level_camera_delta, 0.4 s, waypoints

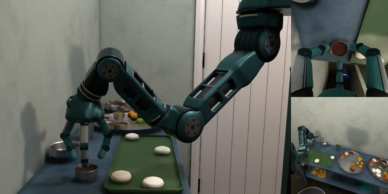R -146 263 732, 0 100 0, 92 0 -39, 62, tips 0 -39 153, 34 20 152, -34 20 152. Base. Camera 323, 0 15 99, 100 -1 0

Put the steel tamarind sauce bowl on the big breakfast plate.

R499531499500500500506t500497500i503502500m497502500 B500500500
